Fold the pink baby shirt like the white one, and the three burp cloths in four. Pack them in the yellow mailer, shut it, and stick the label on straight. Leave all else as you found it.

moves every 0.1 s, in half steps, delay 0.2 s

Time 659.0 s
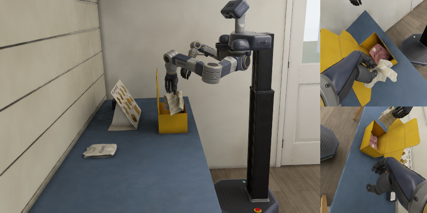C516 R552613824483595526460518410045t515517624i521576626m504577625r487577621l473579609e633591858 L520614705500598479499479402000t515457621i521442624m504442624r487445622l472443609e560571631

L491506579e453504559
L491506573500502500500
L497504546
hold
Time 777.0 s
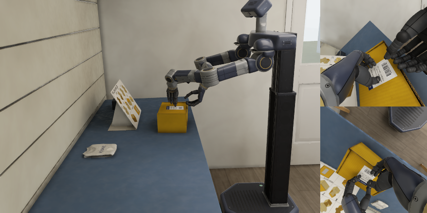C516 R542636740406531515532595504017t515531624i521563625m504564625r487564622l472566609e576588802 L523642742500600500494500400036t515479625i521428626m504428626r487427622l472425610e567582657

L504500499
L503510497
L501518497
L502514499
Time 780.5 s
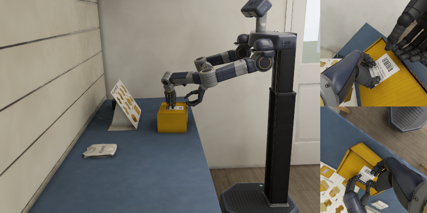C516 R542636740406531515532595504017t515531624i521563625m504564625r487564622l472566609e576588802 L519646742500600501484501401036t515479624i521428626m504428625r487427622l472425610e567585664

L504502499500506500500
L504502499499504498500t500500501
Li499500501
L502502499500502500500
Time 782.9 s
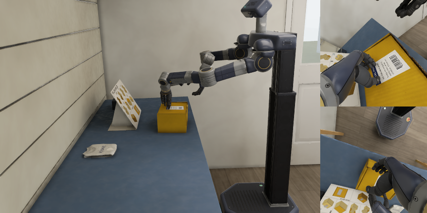C516 R553623767421552532548586482059t514510624i521584626m504584625r487585621l472586609e589578826 L513645743500600500494500400035t515478624i521428625m504428625r487427622l472425610e566584668

R507486538496510493500t500497500i500503500m500503500r500503500l501501500e529482528 L551492495m500501500
R504486537496510493500t500493500i500507500m500506500r500507500l500506498 L559500494i499500501
R504486537497508492500t500497500i500503500m500503500r500503500l500504499 L555504494
R505486539497508492500t500493500i500506500m500507500r500507500l499507497 L533508497
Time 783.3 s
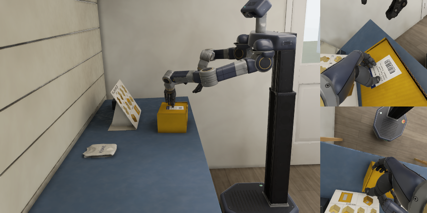C516 R554620776426557536552582475071t515504624i521590626m504590625r487590621l473590609e596576833 L522644742500600500494500400036t515478625i521428625m503428626r487427622l472425610e567584658

R503488539496510493500t500497500i500503500m500503500r500503500l500503499e531482523 L513510500e502500499
R502488537496510493500t500493500i500507500m500507500r500506500l500506497e531482523 L504510499
R504490535496510495500e527488518 L501508497
R503494520499506496500i500503500e513498508 L501506497
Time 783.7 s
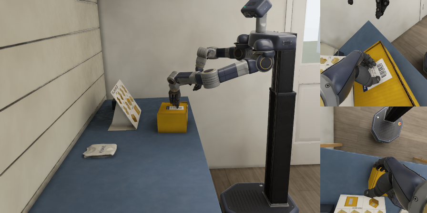C516 R554617784431562539554579470081t515498624i521595626m504595625r487596622l473595607e601574837 L526645742500600500494500400035t515478625i521428626m503428626r487427622l472425610e568584655

R502496506m500501500 Lm501499500
Lt500500499
L503504497
L505494496
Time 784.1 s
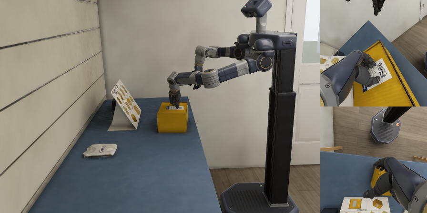C516 R555617788434564540555577467090t515494624i521600626m504599625r487599622l473597606e605572839 L526646742500600500494500400035t515478625i521428626m504428625r487427622l472425610e568584655

L509486497
L518484498
L527488497
L530498496
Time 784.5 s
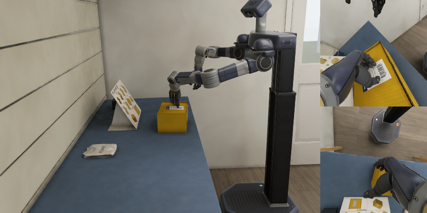C516 R554617788434564540555577467090t515494624i521600626m504599625r487599622l473597606e605572839 L528644742500600500494500400036t515479624i521428626m504428625r487427622l472425610e568584653

L528506497
L518510498
L506508498
L502508499
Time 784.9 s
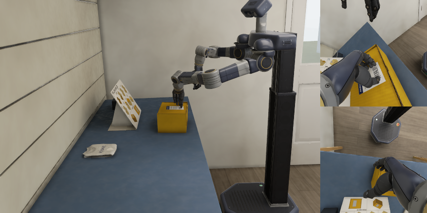C516 R555617787434564540555577467090t515494624i521600626m504599625r487599622l473597606e605572839 L533645742500600500494500400036t515479624i521428626m505428625r487427622l472425610e569584650

L502508499
L502506499
hold
Li501499500m499499501
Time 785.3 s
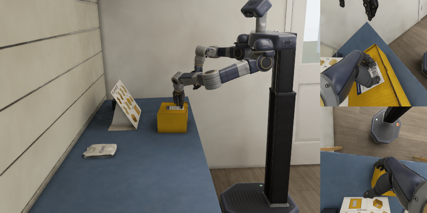C516 R555617788434564540555577467090t515494624i521600626m504599625r487599622l473597606e605572839 L533646742500600500494500400035t515479624i521428626m505428625r487427622l472425610e569585651

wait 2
L502480495e497484497
L501456491t500503501i500496500m500495501r500497500l500497500e495468491
L507444483500494500500
L514446474500488500500t500504501i500496500m500496500r500496500l500496500
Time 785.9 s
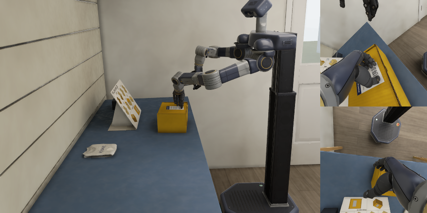C516 R554617788434564540555577467090t515494624i521600626m504599625r487599622l473597606e605572839 L533643741500600500494500400036t515479624i521428626m504427626r487427622l472425610e568582650

L520450466500486500500t500504500i500497500m500497500r500496500l500496500
L522456459500488500500
L522462454500488500500t500505500i500496500m500496500r500495500l500495500
L524468452500486500500t500503500m500498500r500497500l500497500e521472450
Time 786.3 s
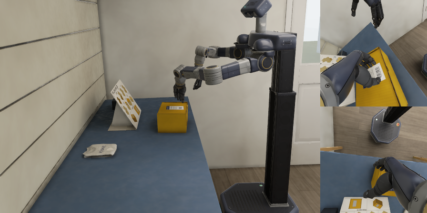C516 R555617788434564540555577467090t515494624i521600626m504599625r487599622l473597606e605572839 L535634737500600500502500400045t515483625i521423626m504423626r487423622l472421610e570577643

L523470450499486498500t500505500i500494500m500495500r500495500l500495500e525470449
L525474449499488498500t500503500i499497500m500497500r500498500l500498500
L525476449500488500500t500506500i499494500m500494500r500494500l501497500
L526480447500486500500t500503500i500497500m500497500r500497500l500497500
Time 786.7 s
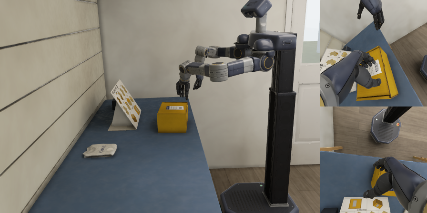C516 R554617787434564540555577467090t515494624i521600626m504599625r487599622l473597606e605572839 L540625725500600500513500401055t515488625i521418626m504418626r487418622l472415610e577570628

L525482445500486500500t500506500i500494500m500494500r500493500l501496499e537484453
L525484445500488500500r500496500l500496499e541480454
L525486445499488498500t500507500i500494500m500494500r500494500l500495498
L525486445499486498500m500495500r500496500l499494498
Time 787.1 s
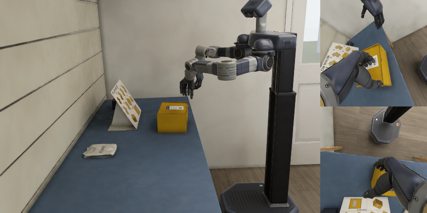C516 R555617787434564540555577467090t515494624i521600626m504599625r487599622l473597606e605572839 L545622715500600500522501402064t515492625i521413626m504414626r487413622l472411609e583567619

L525486445498486501500t500506500i500495500m500494500r500494500l499494497
L525488445498488501500t500505500i500495500m500495500r500495500l499494497
L526490447500488500500t501505500i500494500m500495500r500494500l500494497e553490465
L525490445500486500500t501505500i500495500m500495500r500495500l500493497e557488468
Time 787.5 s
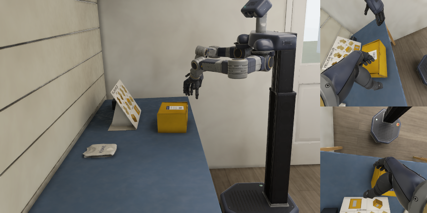C516 R554617787434564540555577467090t515494624i521600626m504599625r487599622l473597606e605572839 L550619703500600500532500405078t514500625i521407626m504407626r487406622l472407608e594564609

L525492445499486498500t500505500i500496500m500495500r500495500e560494467
L525492445499488498500t500505499i500496499m500495499r500495499l499494497e560500471
L525492445500488500500t500504499i500496499m500495499r500496499l499496498e565498473
L522494448500488500500e561500479
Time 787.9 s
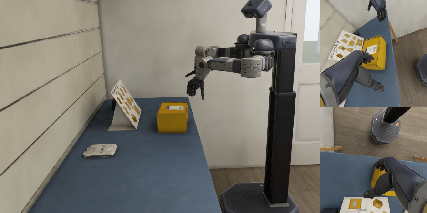C516 R555616787434564540555577467090t515494624i521600626m504599625r487599622l473597606e605572839 L556617689500600500542500409093t515507625i521399626m504400626r487399622l473400605e611563600

L515496469500492500500e535502490
L508498491e508498499
hold
hold
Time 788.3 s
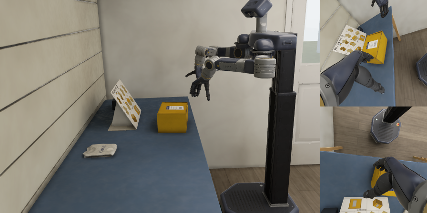C516 R555616787434564540555577467090t515494624i521600626m504599625r487599622l473597606e605572839 L560615680500600500548501413096t515510624i521396625m503396625r487396621l472397603e620562597

hold
hold
hold
hold
